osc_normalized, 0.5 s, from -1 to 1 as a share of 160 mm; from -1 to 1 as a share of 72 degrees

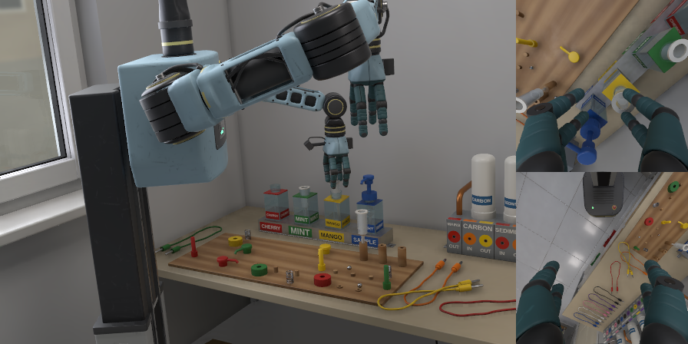R 411 -16 1257, 0 0 -100, 0 100 0, 112, tips 19 -66 131, 19 66 131, -19 66 131, -19 -66 131. L 394 549 996, -2 2 -100, -13 99 2, 51, tips 19 36 131, 19 -31 131, -19 -27 131, -19 36 131. Base. Camera 234 -1265 1482, -4 97 -24, 100 2 -8

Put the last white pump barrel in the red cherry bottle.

[-0.008, -0.014, 0.002, 0.002, -0.001, 0.000, -1.00, 0.000, 0.000, 0.000, 0.000, 0.000, 0.000, 0.000, 0.000, 0.000, 0.000, 0.000, 0.000, 0.232, -0.602, -0.013, 0.001, -0.019, 0.001, 0.30, 0.001, -0.042, -0.004, 0.000, 0.062, -0.013, 0.000, 0.051, -0.014, 0.000, 0.007, -0.003, -0.002, 0.000, 0.000]
